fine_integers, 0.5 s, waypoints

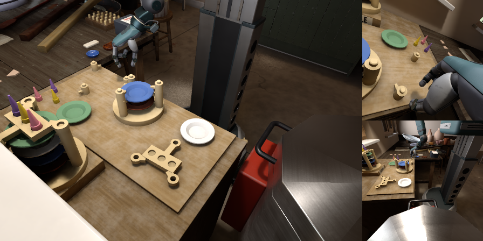R 385 -170 811, 9 11 -99, 75 -66 0, 20, tips 15 23 124, 15 71 126, 7 43 74. Camera 912 448 1294, -60 -40 -70, -60 80 5
38482,-16968,81063,-28064,-12616,-1963,1961,1461,2273,12434,1493,7141,12576,655,4325,7379

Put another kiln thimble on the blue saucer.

40636,-15286,76588,-27610,-13527,-1907,1966,1474,2305,12436,1489,7124,12572,651,4336,7364
